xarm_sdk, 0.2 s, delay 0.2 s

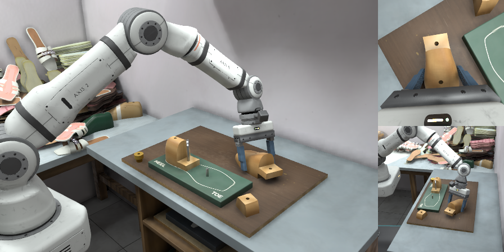R 608 -323 30, -20 -29 -94, -82 57 0, 81. Camera -254 -734 568, 73 56 -40, 60 -80 -4
arm.set_servo_cartesian([608.5, -322.8, 30.1, -180.0, -20.6, -125.1])
arm.set_gripper_position(627)

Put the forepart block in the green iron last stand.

arm.set_servo_cartesian([590.4, -311.3, 63.8, -180.0, -20.7, -144.3])
arm.set_gripper_position(550)
